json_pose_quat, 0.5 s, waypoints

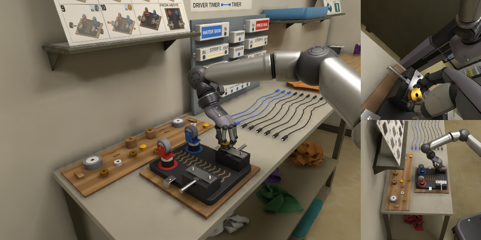R 401 -353 78, 0 0 -100, -86 51 -1, 19, tips 12 23 104, 20 55 106, 6 55 105, -8 34 55. Base. Camera 247 249 426, 40 -82 -40, -91 -42 -5
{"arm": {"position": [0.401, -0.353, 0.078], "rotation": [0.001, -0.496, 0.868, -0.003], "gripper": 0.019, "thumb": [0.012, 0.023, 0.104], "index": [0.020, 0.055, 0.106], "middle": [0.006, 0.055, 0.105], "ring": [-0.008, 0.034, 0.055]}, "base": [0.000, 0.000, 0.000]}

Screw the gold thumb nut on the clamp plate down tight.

{"arm": {"rotation": [-0.001, 0.087, 0.996, -0.003], "gripper": 0.003, "thumb": [0.014, 0.037, 0.100], "index": [0.019, 0.045, 0.103], "middle": [0.005, 0.049, 0.103], "ring": [-0.008, 0.034, 0.050]}}
